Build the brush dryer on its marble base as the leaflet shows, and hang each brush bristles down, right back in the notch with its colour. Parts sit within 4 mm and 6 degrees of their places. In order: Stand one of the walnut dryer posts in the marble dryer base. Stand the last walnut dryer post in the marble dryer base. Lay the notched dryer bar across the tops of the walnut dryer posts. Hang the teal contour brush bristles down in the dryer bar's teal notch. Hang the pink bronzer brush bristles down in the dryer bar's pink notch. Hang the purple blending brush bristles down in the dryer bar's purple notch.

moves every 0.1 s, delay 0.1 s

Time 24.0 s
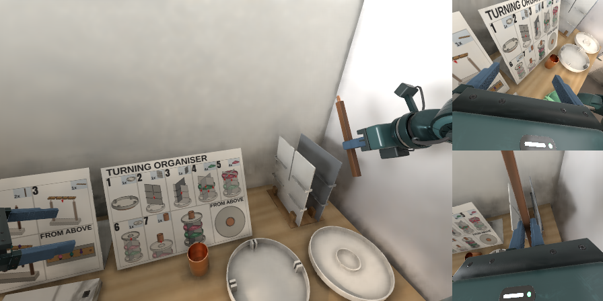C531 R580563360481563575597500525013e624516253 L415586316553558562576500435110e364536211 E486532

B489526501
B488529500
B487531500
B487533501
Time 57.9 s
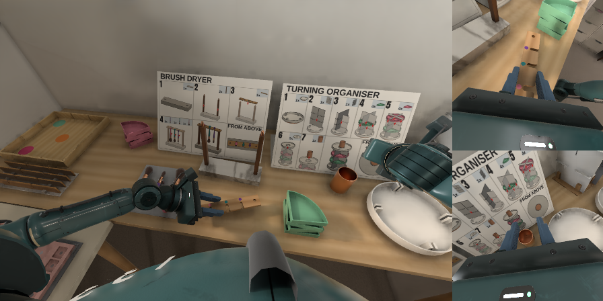C546 R604593337547558567582500443037e624573242 L494630325578560516519500402035e390585275 E510546

L500454524501512501500
L500452524501512500500
L501452524501512500500
L501452526501512500500
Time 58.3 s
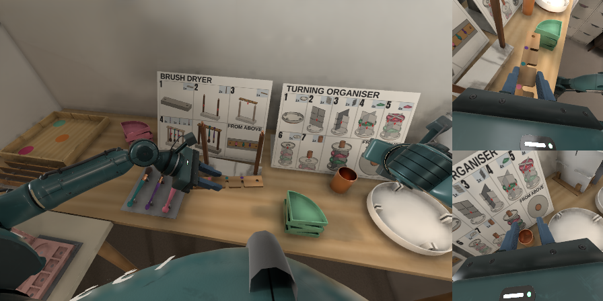C546 R604593337547558567582500443037e624573242 L494609335579561502501502400035e393579287 E510546

L502454527500511500500
L503455529499511500500e522483534
L505459530499511500500
L506464529499510500500
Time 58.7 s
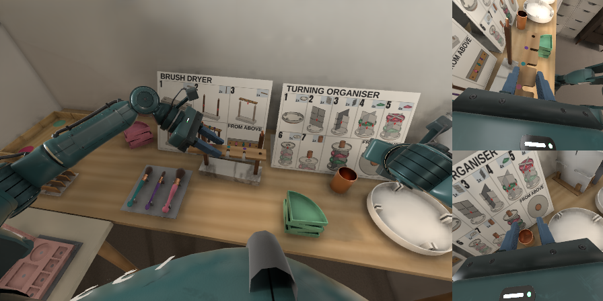C546 R604593337547558567582500443037e624573242 L496589348579561487483501401035e403573301 E510546

L505475523499508500500
L503486515500505500500
L501495507
L501499502
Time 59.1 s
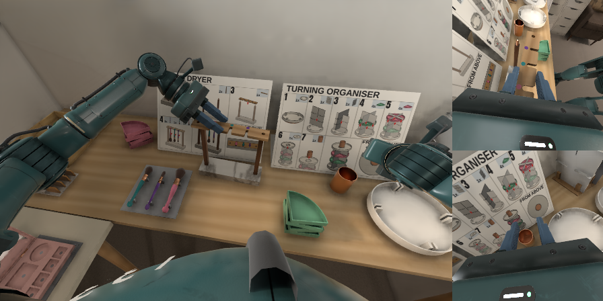C546 R604593337547558567582500443037e624573242 L497582355577560480475500403035e411568308 E510546

L500500501
hold
L500500502
L501501509500499499500
L503502517
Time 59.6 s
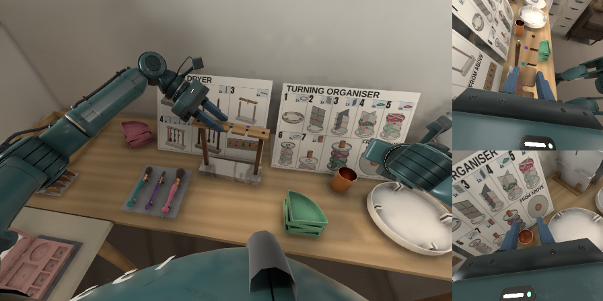C546 R604593337547558567582500443037e624573242 L497582356577560481476500403035e412568309 E510546

L503503519500498499500
L503505517
L501505510
L500506504
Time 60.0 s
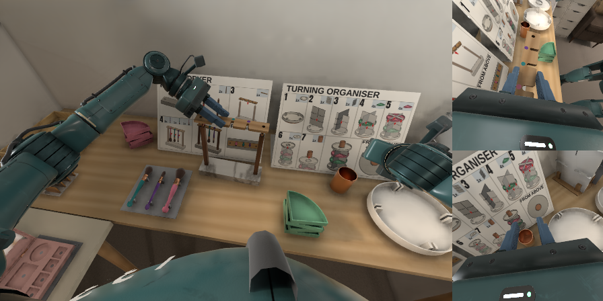C546 R604593337547558567582500443037e624573242 L499583363579559482477500403035e416568311 E510546

hold
hold
hold
L500502499
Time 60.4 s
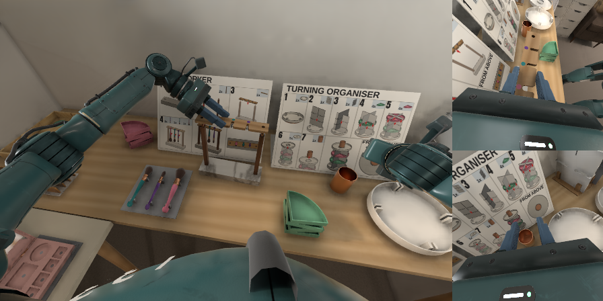C546 R604593337547558567582500443037e624573242 L498585364579559482477500403035e416568311 E510546

L501504499499500500500
L501505500
L500506500
L500507500
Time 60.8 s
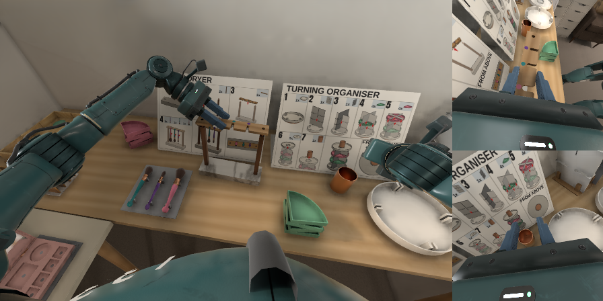C546 R604593337547558567582500443037e624573242 L499587363578559481477499403035e417569311 E510546

L500507500
L500508499
L500508499
L500505500
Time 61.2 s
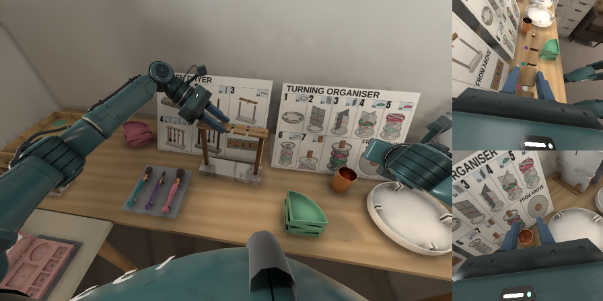C546 R604593337547558567582500443037e624573242 L499590363579559482477500403035e417571310 E510546

hold
hold
L500503500500500500521
hold
L500501500
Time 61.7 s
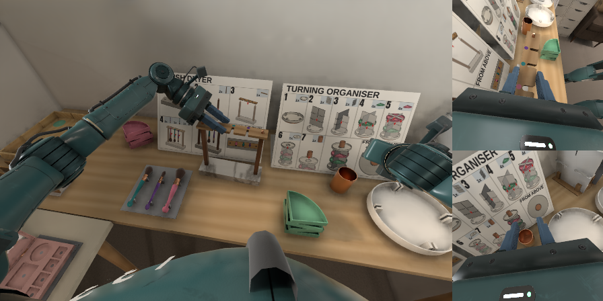C546 R604593337547558567582500443037e624573242 L499591363579559482478500403043e417571310 E510546

hold
hold
hold
L490493502
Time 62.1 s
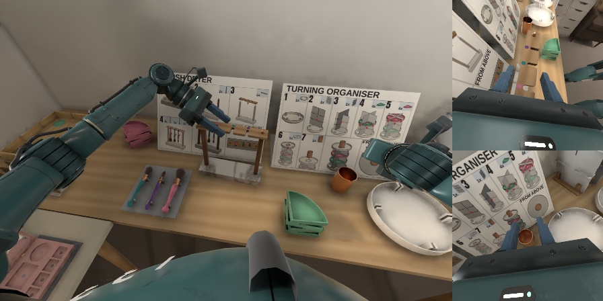C546 R604593337547558567582500443037e624573242 L499591363579559482478500403056e417571310 E510546

L480486504
L471482504504501501500
L466482502508503501486
L461487499512505502500
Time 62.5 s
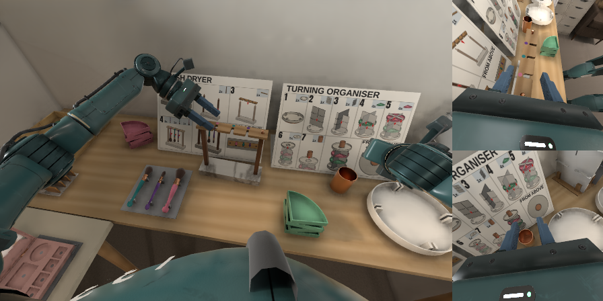C546 R604593337547558567582500443037e624573242 L487583365578561484476506403051e410567309 E510546

L458493496516507503500
L459501495517507504500e470493483
L460507495517507505500
L461512495517507505500
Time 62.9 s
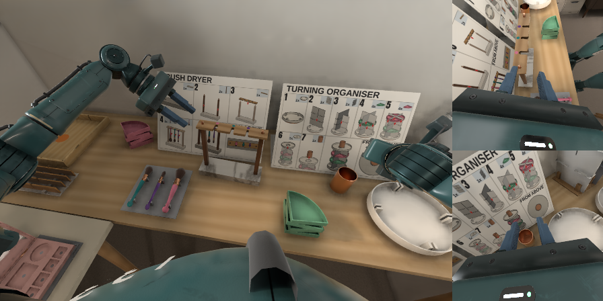C546 R604593337547558567582500443037e624573242 L469583363573569493465528411042e397565301 E510546

L463515495517507505500
L465517495516507506500
L467518496517506506500
L469519496517505507500
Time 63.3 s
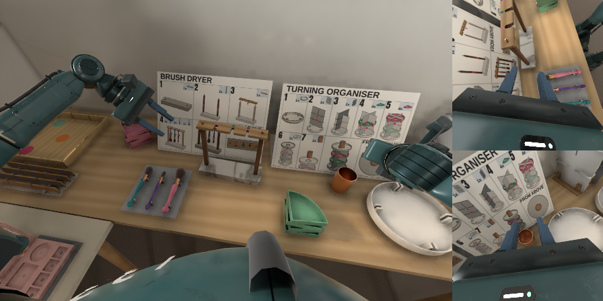C546 R604593337547558567582500443037e624573242 L453590361566575505453546424042e387564291 E510546

L470519496516505508500
L473517496515505507500
L477515497514504507500
L484511498510502505500
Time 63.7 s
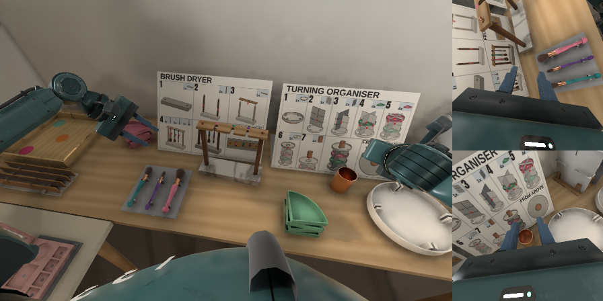C546 R604593337547558567582500443037e624573242 L441598359558579519442556441042e378561280 E510546

L491507499506501503500
L496503500503501502500
hold
hold
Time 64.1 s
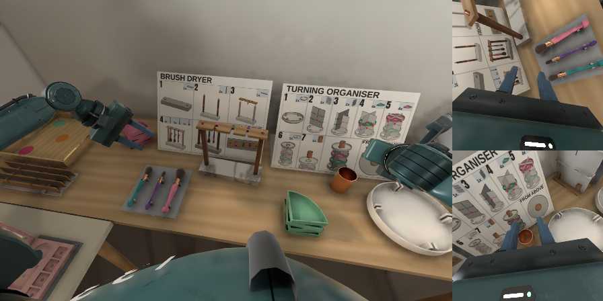C546 R604593337547558567582500443037e624573242 L438600359555580523440558445042e377560278 E510546

B500499500
B499495500
B496488500
B494481500
L501499499 B492475501
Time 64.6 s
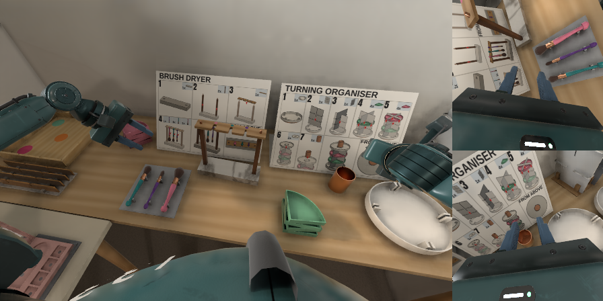C546 R604593337547558567582500443037e625573241 L438600359556580523440558445042e378560277 E510546

B491471501
B491470500
B491471500
B492476501
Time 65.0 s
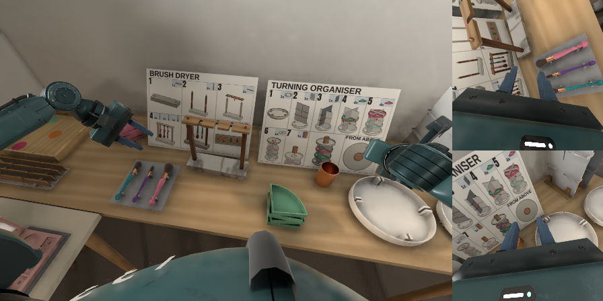C546 R604593337547558567582500443037e625573241 L438600359555580523440558445042e378560277 E510546

B495483501
B498491500
hold
hold
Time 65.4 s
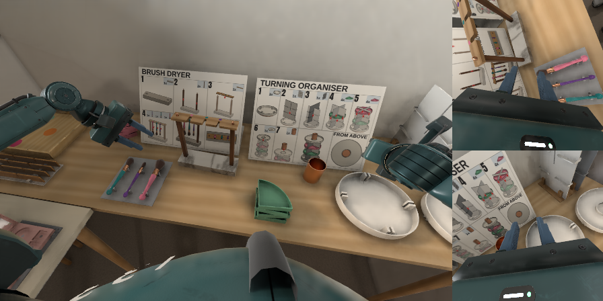C546 R604593337547558567582500443037e624573242 L438600359555580523440558445042e376560278 E510546

hold
hold
hold
L490508502506502503500
